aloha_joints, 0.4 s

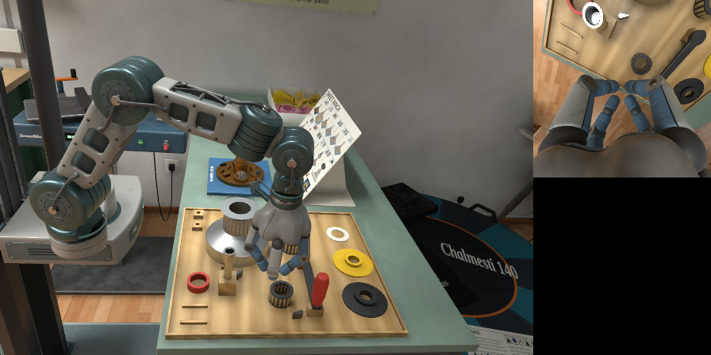R joints 77 -65 23 87 -1 70 2, 501 -251 994, -1 1 -100, 97 -24 -1, 20, tips 0 -20 157, 19 0 157, 0 19 157, -19 0 157. Torso joints 583. Base. Camera 374 -851 1550, 13 86 -50, 99 -9 10
[1.352, -1.126, 0.401, 1.527, -0.023, 1.221, 0.043, 0.12, 0.000, -0.020, 0.157, 0.019, 0.000, 0.157, 0.000, 0.019, 0.157, -0.019, 0.000, 0.157, 0.583, 0.000, 0.000, 0.000]

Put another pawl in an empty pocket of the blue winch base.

[1.217, -0.981, 0.591, 1.385, -0.005, 1.165, 0.274, 0.12, 0.000, -0.020, 0.158, 0.019, 0.000, 0.158, 0.000, 0.019, 0.158, -0.020, 0.000, 0.158, 0.583, 0.000, 0.000, 0.000]
